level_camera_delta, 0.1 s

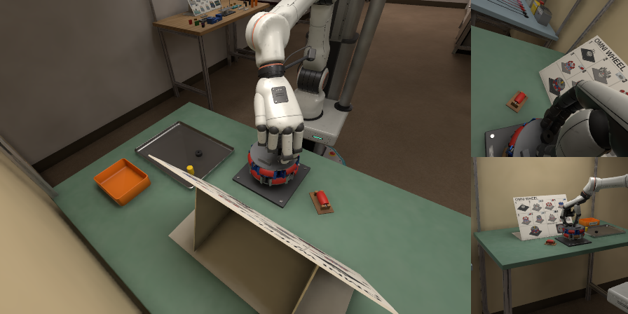R 108 434 456, 1 100 1, 15 1 -99, 27, tips 21 43 177, 34 91 178, 9 91 178, -14 57 94, -30 56 84. Camera 555, -4 71 71, 100 5 0

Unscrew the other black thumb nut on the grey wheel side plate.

R501500500499528501501t500500500i500500500m500500500r500500500l500500500
